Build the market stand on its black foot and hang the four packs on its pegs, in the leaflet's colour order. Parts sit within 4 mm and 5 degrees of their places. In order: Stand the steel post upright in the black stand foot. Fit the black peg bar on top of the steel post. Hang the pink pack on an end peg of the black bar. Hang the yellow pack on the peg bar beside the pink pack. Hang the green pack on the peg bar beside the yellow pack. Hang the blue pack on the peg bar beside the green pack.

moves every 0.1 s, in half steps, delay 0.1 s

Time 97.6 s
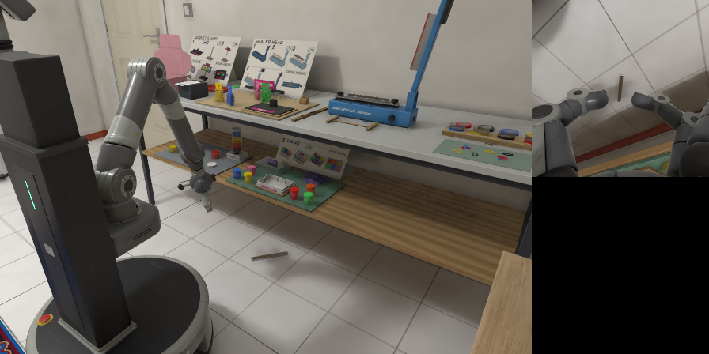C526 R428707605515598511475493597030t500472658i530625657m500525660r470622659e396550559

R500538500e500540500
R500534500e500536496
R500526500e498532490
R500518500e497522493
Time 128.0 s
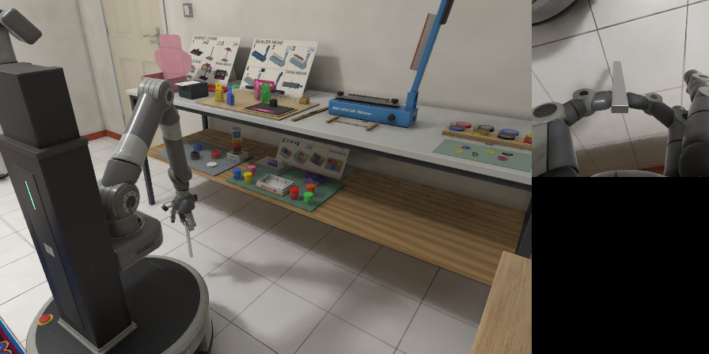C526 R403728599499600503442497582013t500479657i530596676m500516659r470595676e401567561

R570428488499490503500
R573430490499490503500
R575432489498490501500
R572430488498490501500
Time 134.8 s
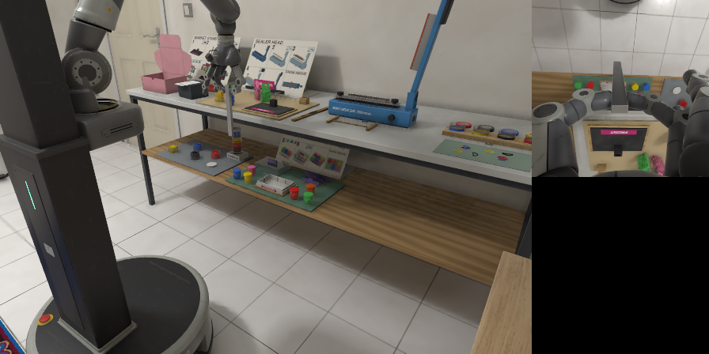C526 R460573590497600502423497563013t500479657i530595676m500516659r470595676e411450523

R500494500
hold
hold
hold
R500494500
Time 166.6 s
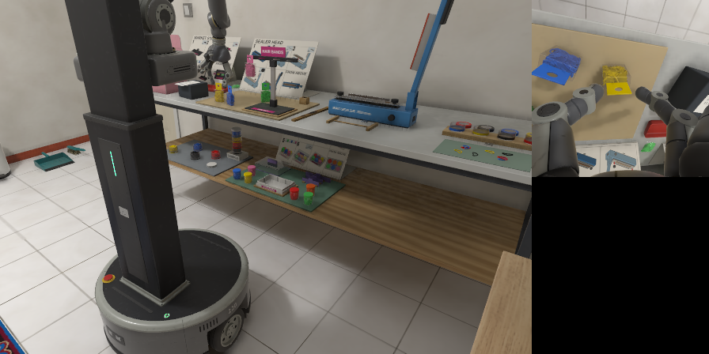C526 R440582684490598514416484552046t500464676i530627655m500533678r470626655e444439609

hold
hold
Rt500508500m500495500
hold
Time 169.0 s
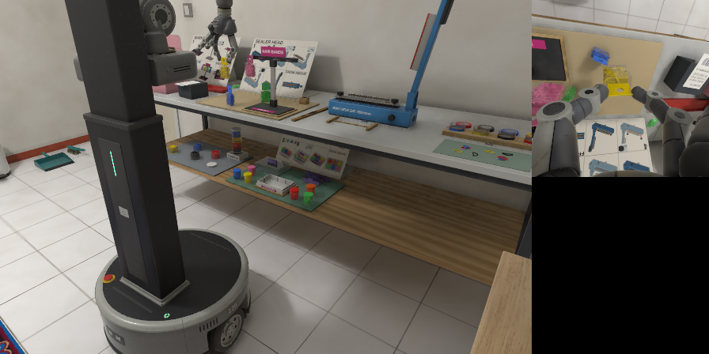C526 R452550669491598517419483556032t500471676i530627655m500526679r470626655e439421585

R577470405498506501500
R581480409498506501500
R588492415
R590504432498504501500
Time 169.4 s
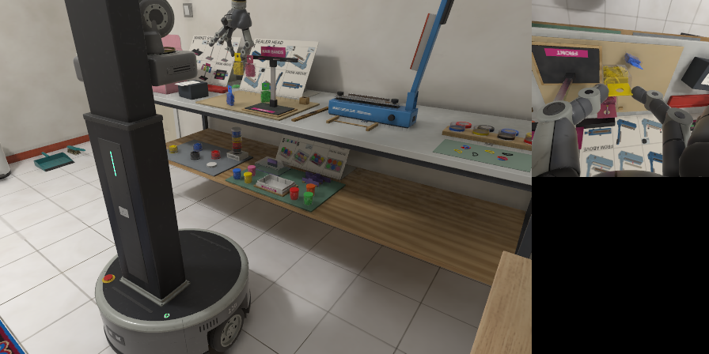C526 R469544649492598517421483559032t500471676i530627655m500526679r470626655e437416570

R587510454498504501500
R566510482
R541506506
R519500510
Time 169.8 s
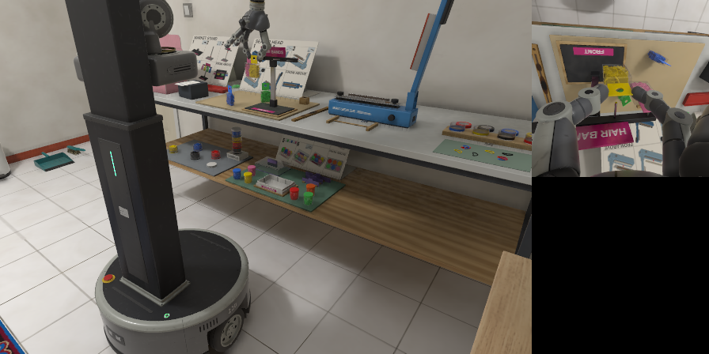C526 R486546641491598517422483561032t500471676i530627655m500526679r470626655e443417568

hold
R500500500
R500500500
R501500502
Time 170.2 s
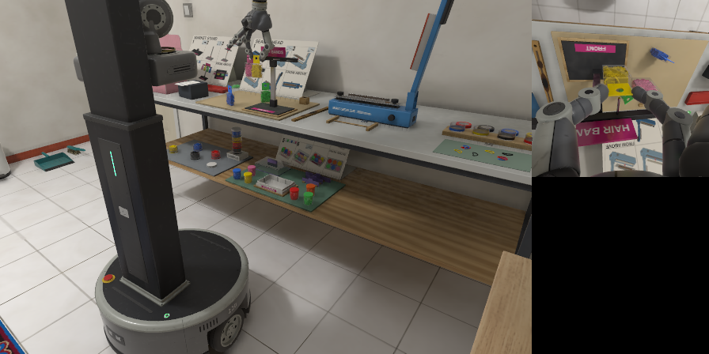C526 R487546642491598516422483561032t500471676i530627655m500526679r470626655e445418569

R504500505
R509500512501502502500
R513502518
R517502521
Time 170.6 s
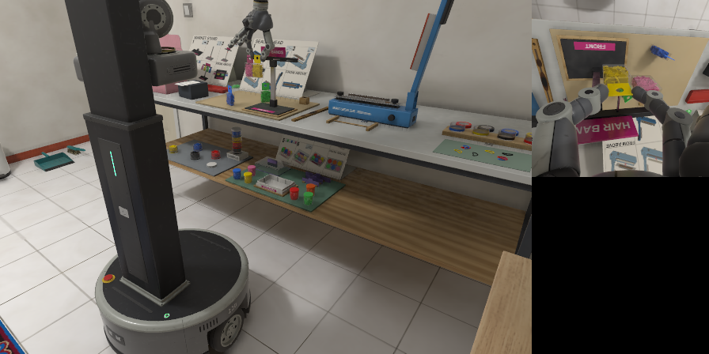C526 R488546644491598516423483561032t500471676i530627655m500526679r470626655e446419569

R519502523
R519504521
R515508516
R508508510
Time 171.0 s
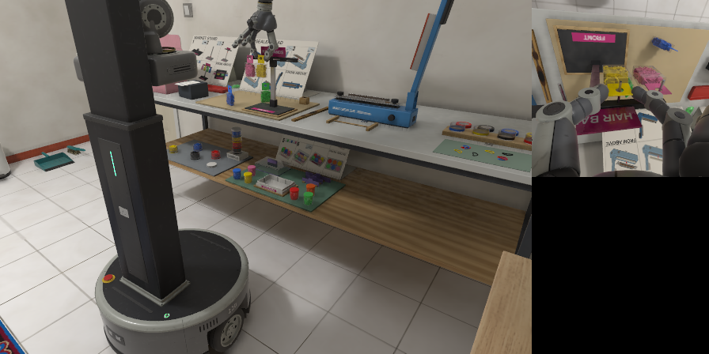C526 R492547649491598516423482561032t500471676i530627655m500526679r470626655e450422572

R504504505
hold
hold
hold
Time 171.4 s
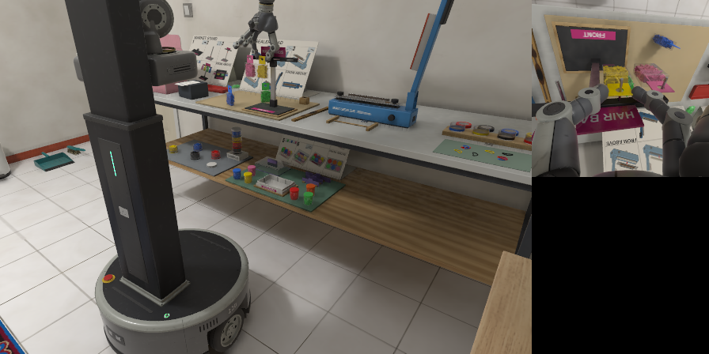C526 R493548650491598516423482561032t500471676i530627655m500526679r470626655e452423574

Rt500494500m500502500
Rt500492500m500504500
Rm500505500
Rt500492500
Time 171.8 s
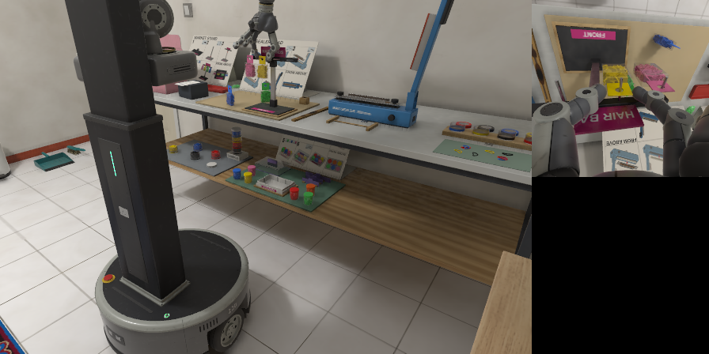C526 R493548650491598517423482561041t500465676i530627655m500529679r470626655e452423574

Rt500497500m500501500
Rt500499500
Rt500501500m500499499
hold
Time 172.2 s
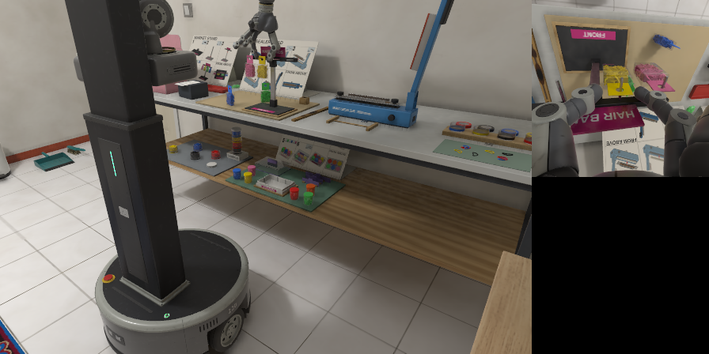C526 R493548650491598517423482561045t500462676i530627655m500531679r470626655e452423574

Rt500501500
hold
hold
R493476494
R486450492500502500500
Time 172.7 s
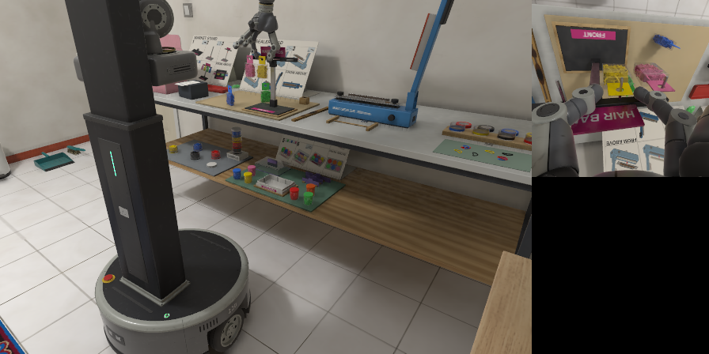C526 R493546650491598516423482561044t500463676i530627655m500530678r470626655e450422573

R483432506499514498500
R485428527499528498500
R486438542497546497500
R487450545495560498500
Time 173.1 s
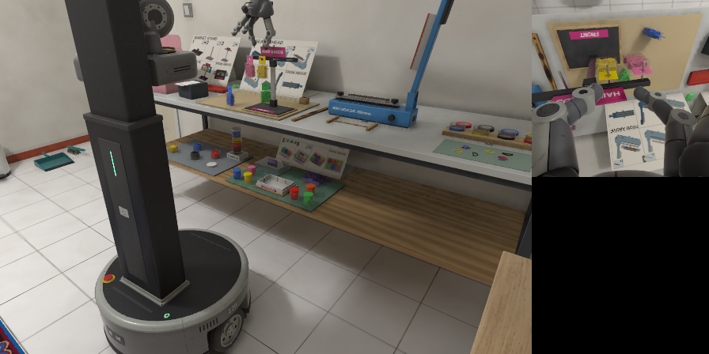C526 R490533653495598517433484573044t500463676i530627655m500530678r470626655e443418571

R488470554495566498500
R494490562495568498500
R496512563493568498500
R495526562493568498500
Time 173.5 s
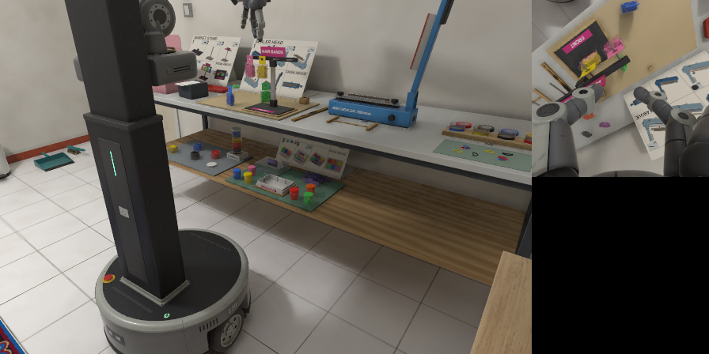C526 R488528665504599513478488597044t500463676i530627655m500530678r470626655e438418577

R496534557493568498500
R498538552494568500500
R501544549496568500500
R504548545496566500500
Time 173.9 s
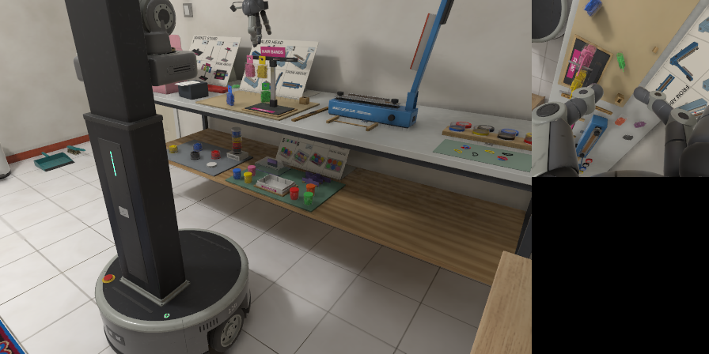C526 R487535677509600503530494595044t500463676i530627655m500530678r470626655e440425593

R506552538494566502500
R509556529495568504500
R515560516497568503500
R519562504497568503500
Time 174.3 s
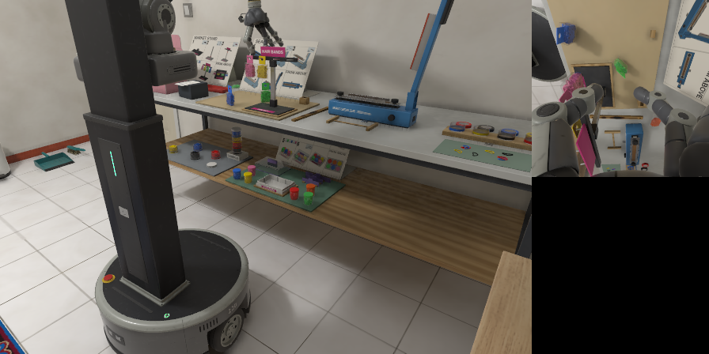C526 R489549685505600493578500562044t500463676i530627655m500530678r470626655e442439610

R520560490498566505500
R521560481500564504500
R523562476500558504500
R523566476500548504500
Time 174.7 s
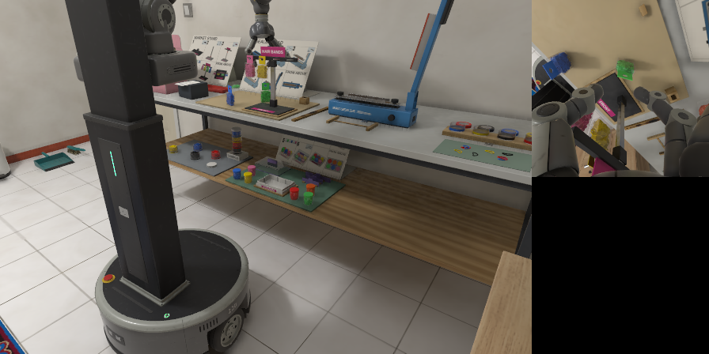C526 R493561682499600491597503522044t500463676i530627655m500530678r470626655e445446615

R518560485501528502500
R509546490
R502524495502500499500
hold
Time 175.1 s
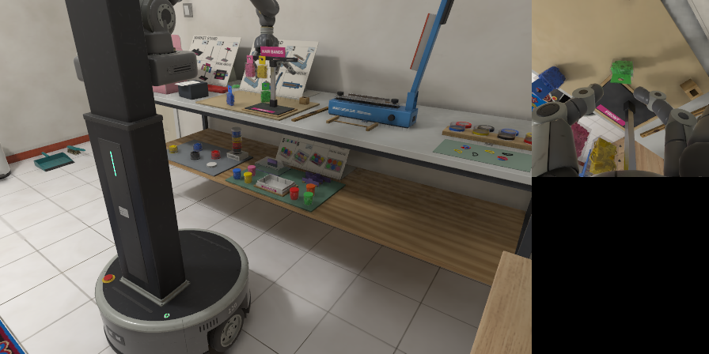C526 R496573679495599491600505505044t500463676i530627655m500530678r470626655e450452618

hold
hold
R499514498
R501528497
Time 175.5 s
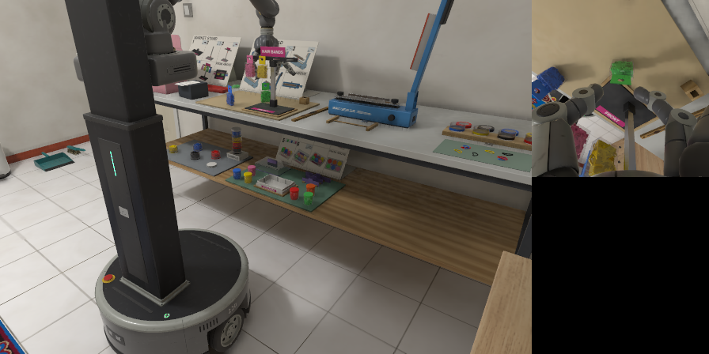C526 R496574679495600491600505505044t500463676i530627655m500530678r470626655e450452618

R502534499
R500530500
R499522498
R500514500
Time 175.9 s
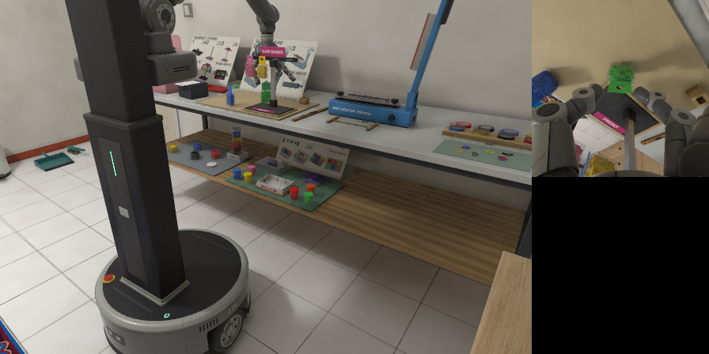C526 R496580679495600491600505505044t500463676i530627655m500530678r470626655e451455619

R500508500
hold
hold
hold
Rt500508500m500495500
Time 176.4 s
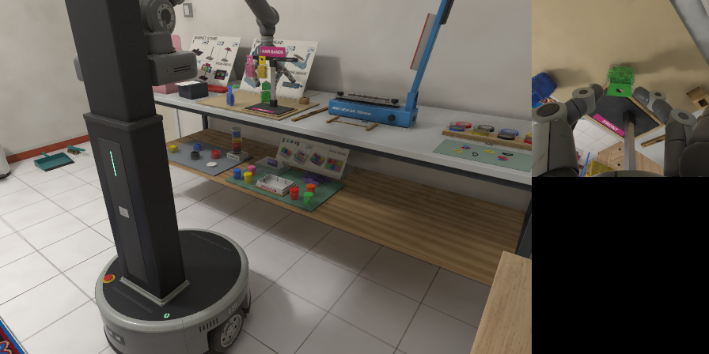C526 R496582679495600491600505505044t500463676i530627655m500530678r470626655e451456620

hold
hold
Rt500504500
Rt500504500m500497500
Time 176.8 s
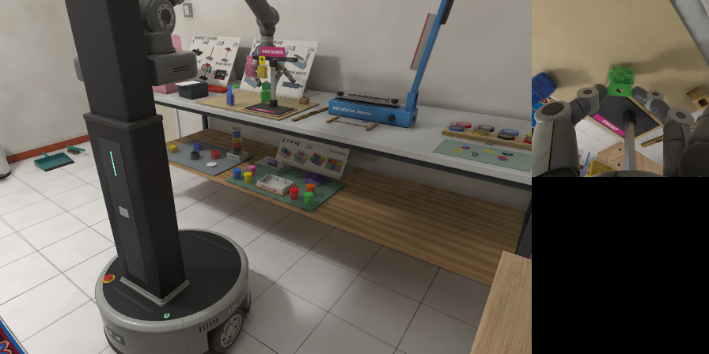C526 R496582679495600491600505505034t500469676i530627655m500527678r470626655e451456620

Rt500506499m500495499
Rt500506499m500494499
Rt500507499m500493499
Rt500506498
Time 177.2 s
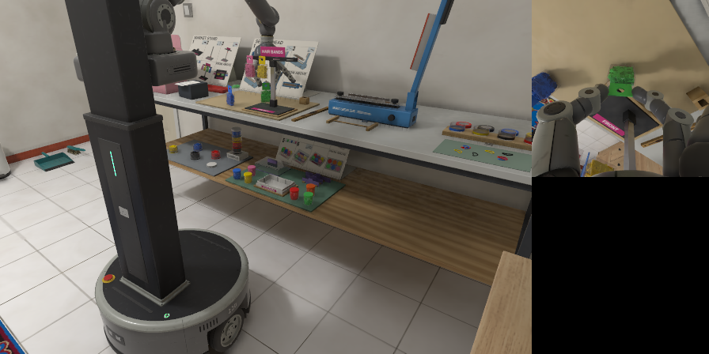C526 R496582679495600491600505505032t500471676i530627655m500527679r470626655e451456620

Rm500492498
hold
hold
R498474501
R494444500
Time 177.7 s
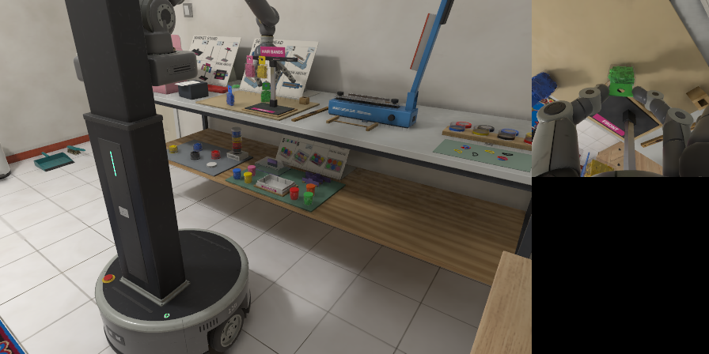C526 R496582679496600491600505505032t500472676i530627655m500527679r470626655e451456620

R479410501500506500500
R459392505498512501500
R436392507498518501500
R421402506498522501500
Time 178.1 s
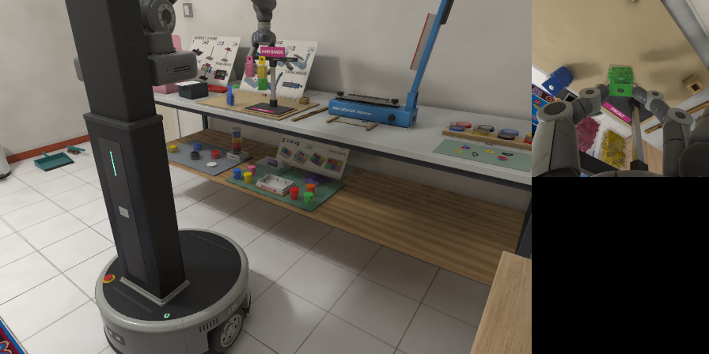C526 R492564679495600492600505500032t500472676i530627655m500527679r470626655e445446615

R413408501498524501500
R413410490498526501500
R423408467498526501500
R438408444498524501500
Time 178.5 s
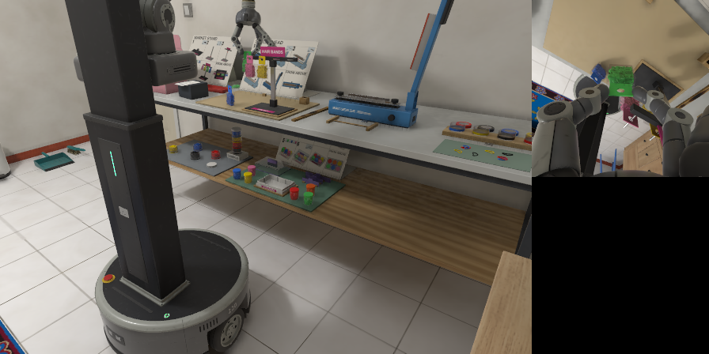C526 R471541678494600493598504480031t500472676i530627655m500527679r470626655e429428603

R461416421498524501500
R483430404498524501500
R515464394496524501500
R543498392496524501500
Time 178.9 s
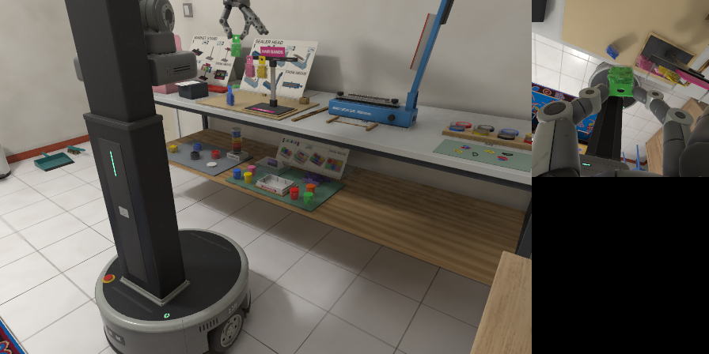C526 R465524660494600495593504462031t500472676i530627655m500527679r470626655e422417584

R564530403496526501500
R576548412496526501500
R582560422498524501500
R585564431499520498500
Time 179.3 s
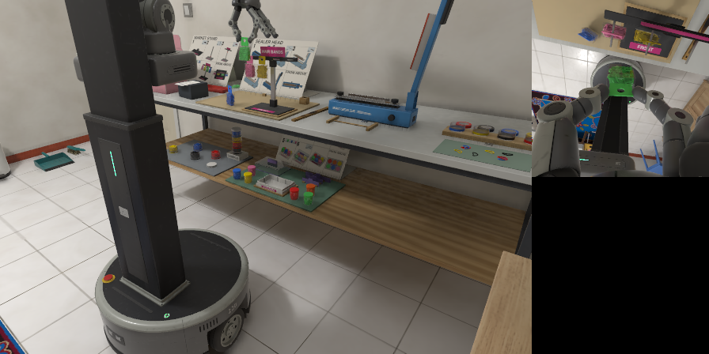C526 R477530641492600495585504447031t500472676i530627655m500527679r470626655e425415580

R588562445499514498500
R584554462499510498500
R566536488
R544516509
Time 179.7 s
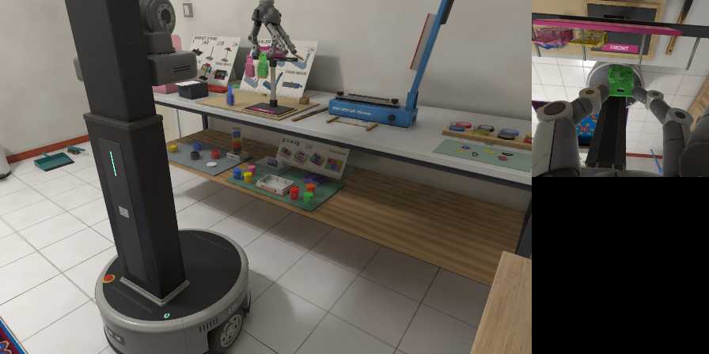C526 R496543629491599495578504437031t500472676i530627655m500527679r470626655e435420585

R519504512
hold
R500498500500500500500
R500498500500500500500
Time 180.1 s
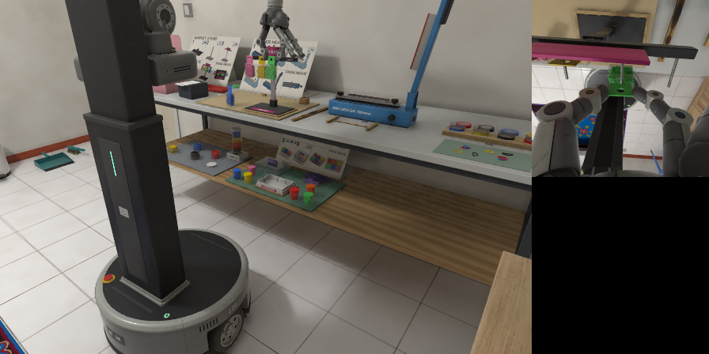C526 R502546630492600495577503437031t500472676i530627655m500527679r470626655e439423589

hold
hold
R504500505499502498500
R509500512499506498500
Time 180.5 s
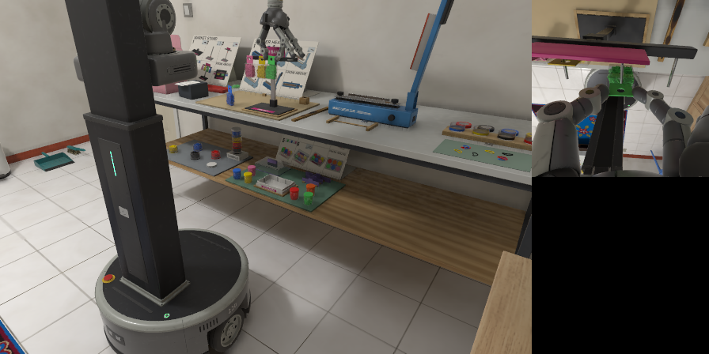C526 R502545631492600495577503437031t500472676i530627655m500527679r470626655e438423589

R513502517
R516502520
R519504521499500498500
R519506523
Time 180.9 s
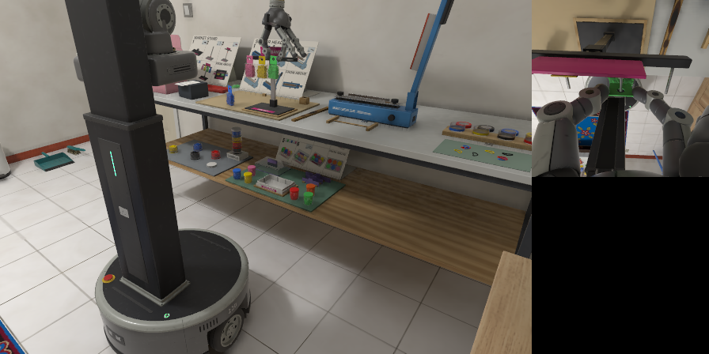C526 R505546635492600495576502435031t500472676i530627655m500527679r470626655e441426593

R513506518500500500500
R508506510
R503504503
hold
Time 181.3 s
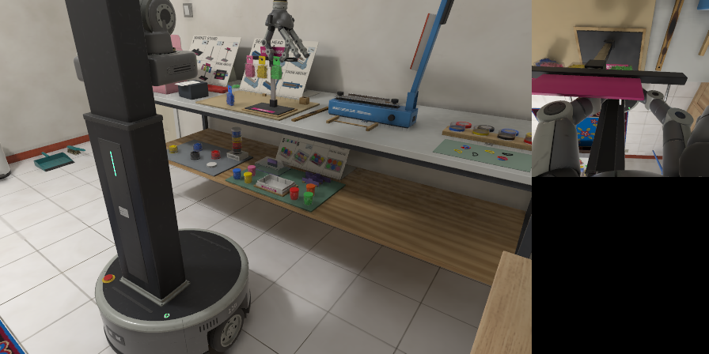C526 R508547638492600494576502435031t500472676i530627655m500527679r470626655e442428595

R500500500
hold
Rt500492500m500505500
hold
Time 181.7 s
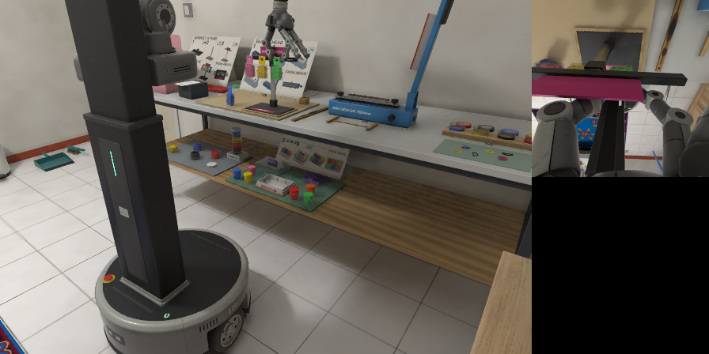C526 R508547638493600494576502435031t500472676i530627655m500527679r470626655e442428595

Rt500492500m500505500
Rt500495500m500504500
Rt500499500m500501499
Rt500501500
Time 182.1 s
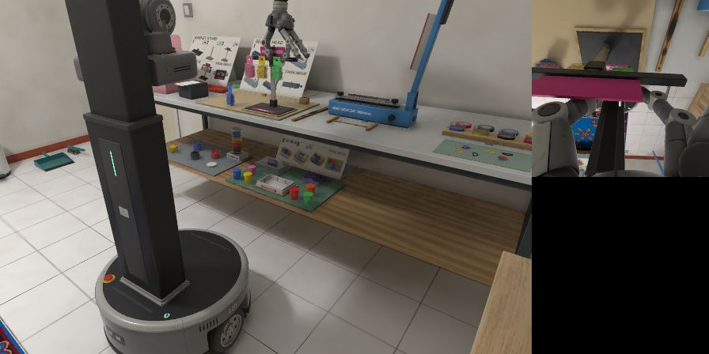C526 R508547638493600494576502435045t500464676i530627655m500532679r470626655e442428595

hold
hold
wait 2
R493476492
R479456484
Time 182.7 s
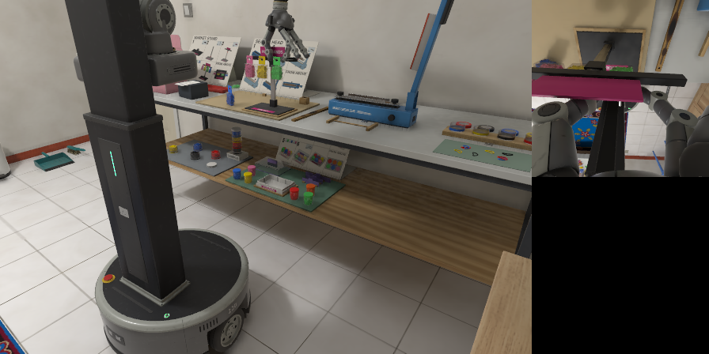C526 R508547638493600494576502435044t500465676i530627655m500532678r470626655e442428595

R449458485502502499500
R420478492502506499500
R396504503504512500500
R383528508508516499500
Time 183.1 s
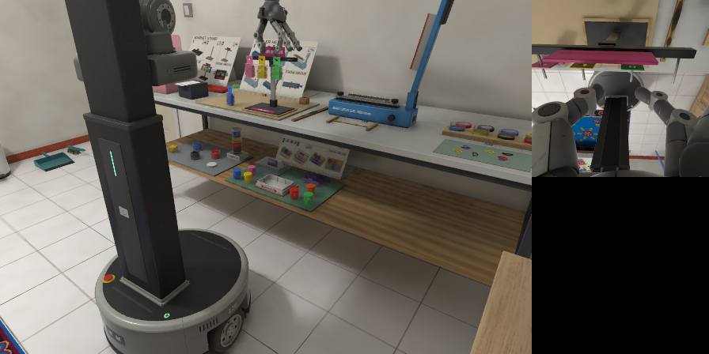C526 R498540635493600496574502433044t500465676i530627655m500532678r470626655e434421587

R381544509510518498500
R383552512510520498500
R390558525510520498500
R402562541509518496500
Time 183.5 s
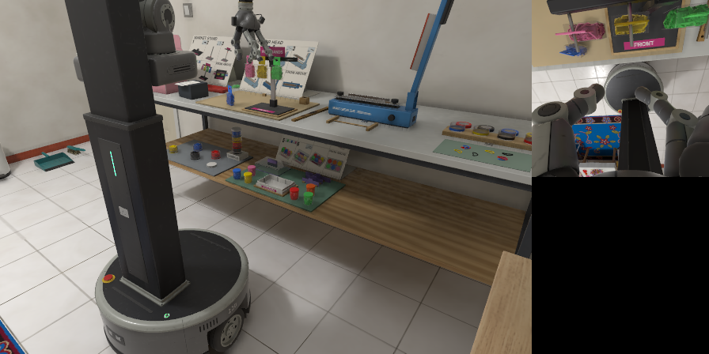C526 R472549637495600504564506424044t500465676i530627655m500532678r470626655e424415580

R428562570509518496500
R456558594511518496500
R481556601509512496500
R496552596506508498500
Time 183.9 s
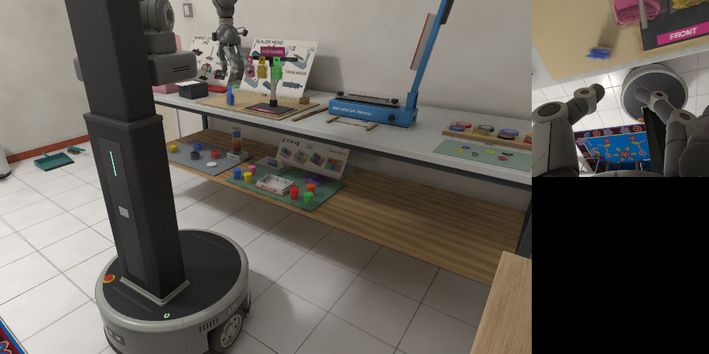C526 R454564654499599512552511415044t500465676i530627655m500532678r470626655e420421595

R502546568
R501538536
R502520512
hold
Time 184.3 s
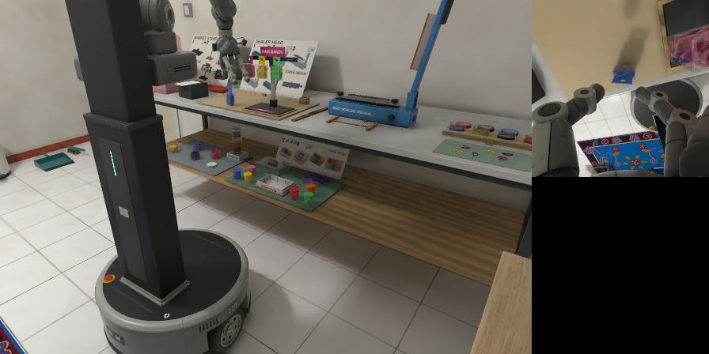C526 R454573667500599513550511414044t500465676i530627655m500532678r470626655e421428604

hold
hold
hold
R501512497502498499500
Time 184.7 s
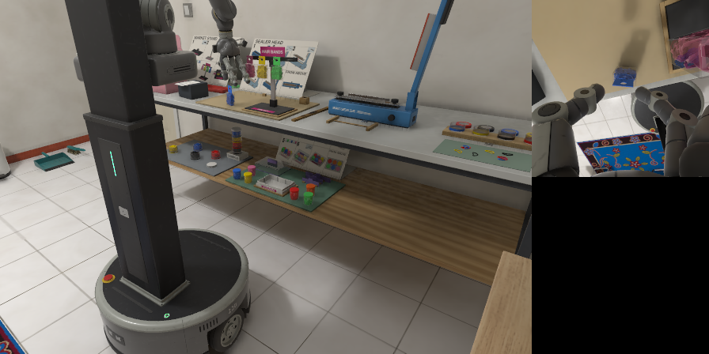C526 R454573667500599514550512414044t500465676i530627655m500532678r470626655e421428605

R502526495500496500500
R503532497
R500530500e522514513
R500524500e520510507
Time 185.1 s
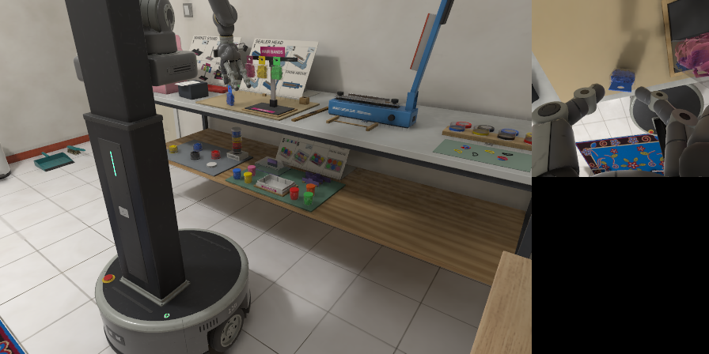C526 R454580666500599513552512415044t500465676i530627655m500532678r470626655e425431608

R502516499503500501500e509508507
R500506500e503504503
R497502499500500500500e502500499
hold
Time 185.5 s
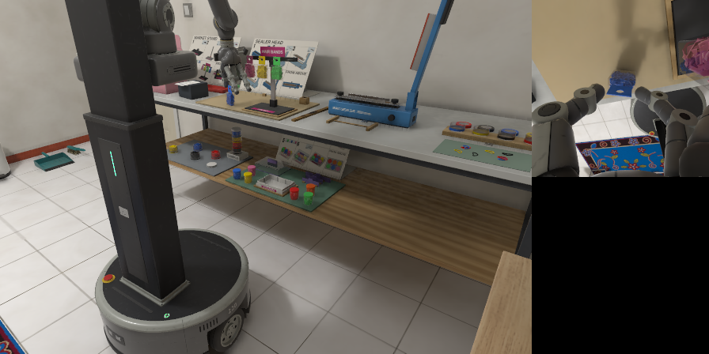C526 R455582666499599514552513415044t500465676i530627655m500532678r470626655e426432609

hold
Rt500506500m500495500
hold
Rm500495500
Rt500503500m500496500
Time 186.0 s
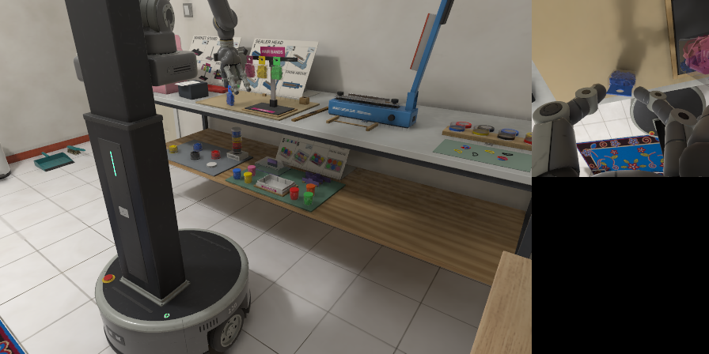C526 R454582666500599514552512415036t500469676i530627655m500528678r470626655e426432609

Rt500502500m500495500
Rt500503500m500495500
Rt500505500m500494500
Rt500506499m500493499
Rt500507499m500492498
Rt500507498
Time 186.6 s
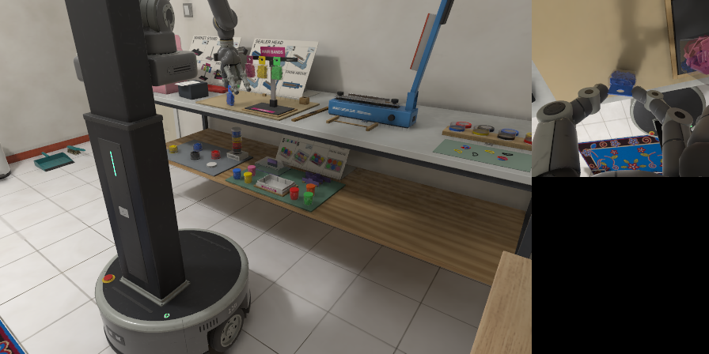C526 R454582666500599514552512415032t500471677i530627655m500527679r470626655e426432609

hold
hold
R501476497
R500452489
R493440460500496500500
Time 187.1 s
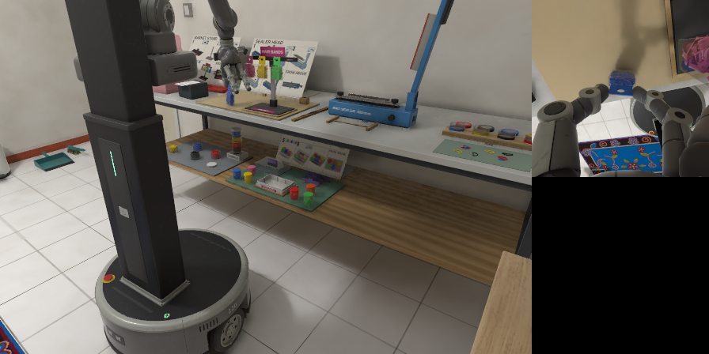C526 R455580666500599514552512415032t500472676i530627655m500527679r470626655e425431607

R491442426500492500500
R502454403501490502500
R517468393501486502500
R548470401501484502500
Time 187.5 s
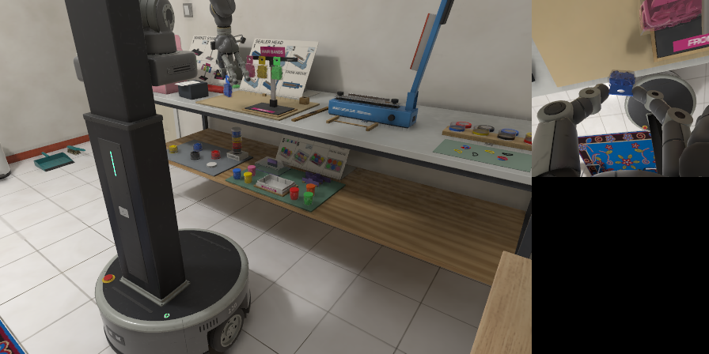C526 R454568652499599515556513418032t500472676i530627655m500527679r470626655e423420592

R577464415498486501500
R595462430498486501500
R605462443499484503500
R609462448499484503500
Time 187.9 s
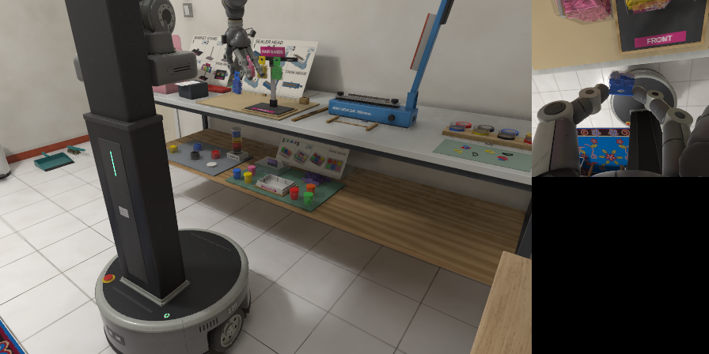C526 R469560633497599516565514425032t500472676i530627655m500527679r470626655e427415577

R611462449498486501500
R610462452498486501500
R610462456500486500500
R605466467500490500500
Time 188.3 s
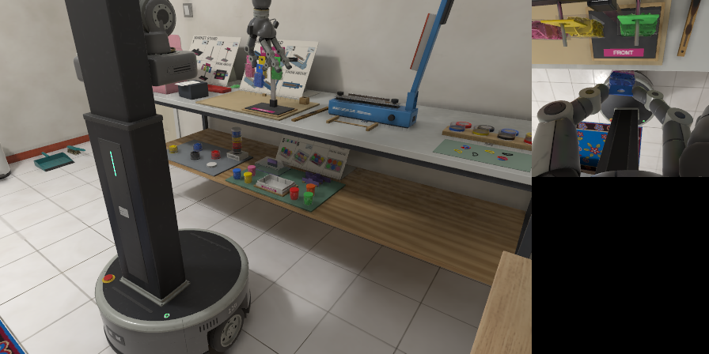C526 R493551622494599515573515433032t500472676i530627655m500527679r470626655e435416574

R595472479500494500500
R568482500
R541492512
R518498513
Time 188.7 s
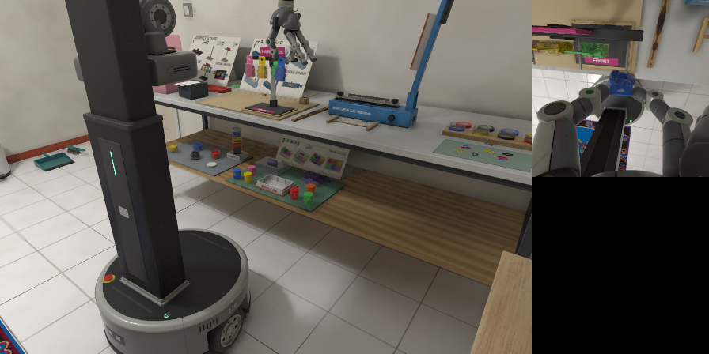C526 R513545617492599515577515438032t500472676i530627655m500527679r470626655e444420576

hold
R500500500
hold
R501500502
